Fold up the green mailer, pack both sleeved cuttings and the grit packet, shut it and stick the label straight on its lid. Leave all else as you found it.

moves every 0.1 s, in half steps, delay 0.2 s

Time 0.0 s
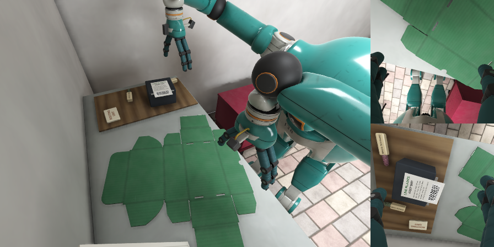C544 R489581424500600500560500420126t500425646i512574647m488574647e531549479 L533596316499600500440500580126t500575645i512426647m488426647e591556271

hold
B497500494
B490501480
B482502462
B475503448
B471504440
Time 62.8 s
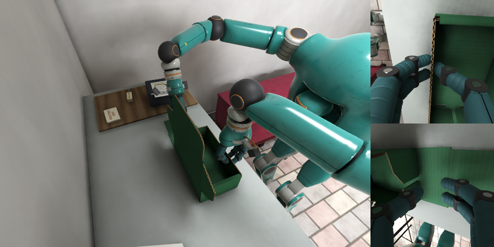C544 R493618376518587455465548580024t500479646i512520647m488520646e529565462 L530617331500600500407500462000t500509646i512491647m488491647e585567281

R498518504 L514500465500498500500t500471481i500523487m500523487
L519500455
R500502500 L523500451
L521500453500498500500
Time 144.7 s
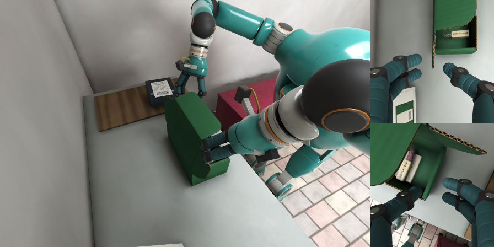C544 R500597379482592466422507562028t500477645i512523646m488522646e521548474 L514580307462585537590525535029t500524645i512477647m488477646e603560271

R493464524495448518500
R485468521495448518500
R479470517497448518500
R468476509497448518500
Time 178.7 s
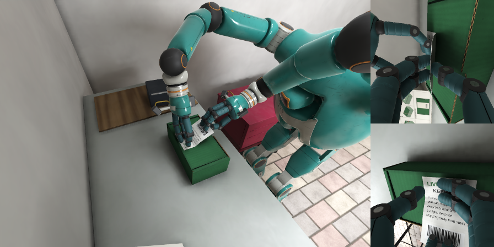C544 R498611345514593465463537585017t500481646i512515645m488516646e519548433 L514607356416541464538591516000t500505645i512492646m488492646e573530326

L496490498t500502500i500498500m500498500
Ri500511504m500508503 L496492498t500503500i500496500m500496500
Ri500512504 L496494498t500504499i500495500m500495500
Rm500509503 L496496498t500511499i500493500m500492500
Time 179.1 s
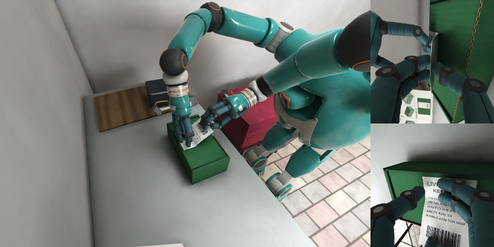C544 R498611345514593465463538585017t500481646i512515645m488516646e519548434 L514606356416541464538591516000t500507646i512491646m488492646e573529326

Ri500513504 L500498500502502498500t500511499m500495500
Ri500514504m500510503 L504498502504502494500t500510500m500496501
L506498502504500490500t500506500
Ri500515505 L508498504504500490500
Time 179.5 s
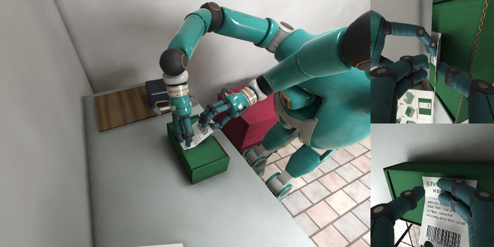C544 R498611345514593465463537585017t500481646i512515646m488516646e519548434 L514604356416541464538591516011t500514645i512486646m488486646e574528325

Rm500510504 L510500504506500490500t500499499
Ri500515505m500511504 L512498506506500488500t500496498
Ri500516505 L514498507506500488500t500495498
Ri500516504 L514498507506500488500t500493498
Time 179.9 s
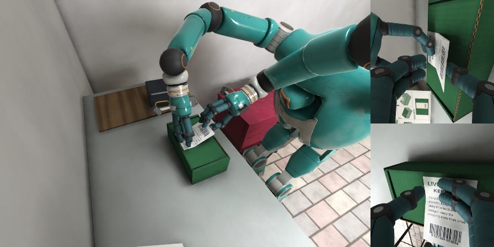C544 R498611345514593465463538585018t500481646i512516646m488517646e519548434 L515604356419548466544588519025t500525646i512483646m488483647e575527323

Ri500516504m500511503 L516498507506500488500t500493498
L516496509506502488500t500493498
Ri500517504 L514496509506502488500t500494498e512486498
L512498508506500488500t500495498
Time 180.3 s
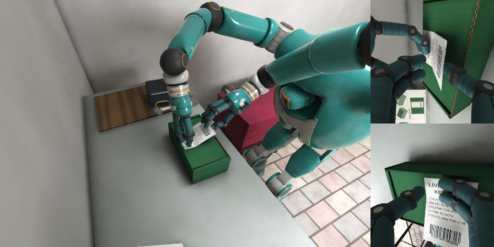C544 R499610345514593465463538585019t500481646i512517646m488517647e519548434 L517605357423555467550584522021t500521646i512483646m488483647e577526320

Rm500512503 L512498506506500488500t500496498
L510500506506500488500t500497499
Ri500517504
L504500502502500496500
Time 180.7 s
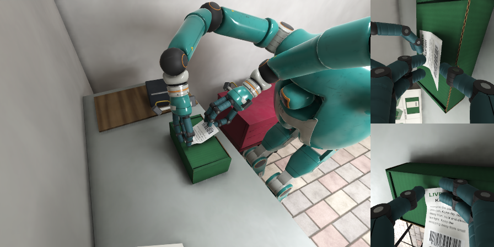C544 R498610344514593465463538585019t500481646i512517646m488517646e519548433 L519604358428562470557578525016t500517645i512483646m488483647e579524319

Lt500499500
hold
Ri500517504m500512503 L500500500t500500499
L498502498t500501500
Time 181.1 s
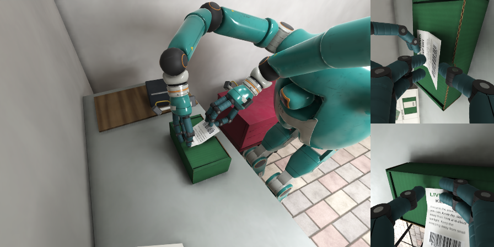C544 R498610344514593465463538585019t500481646i512518646m488517646e519548433 L520604359430565471560576526015t500516645i512483646m488483647e579524318

L494506498
hold
Ri500517504 Lt500501500
Li500504500m500504500
